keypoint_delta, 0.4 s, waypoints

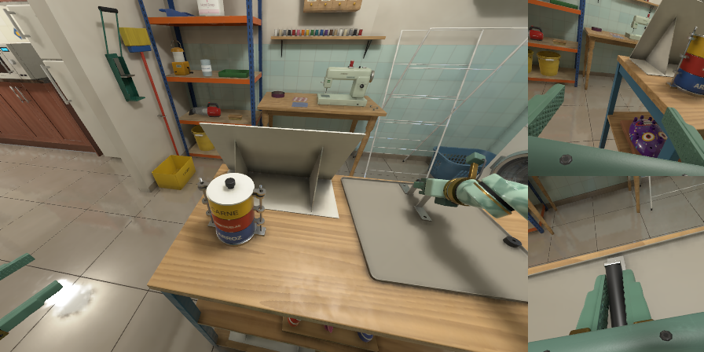R 514 379 429, 15 57 80, 98 0 -19, 17. L -451 370 153, 44 7 90, 90 2 -44, 110. Base. Head 18 38. Camera 445, 0 62 78, 100 0 0

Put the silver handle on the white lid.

R482468488504500497471500506 L500500500 B500500500
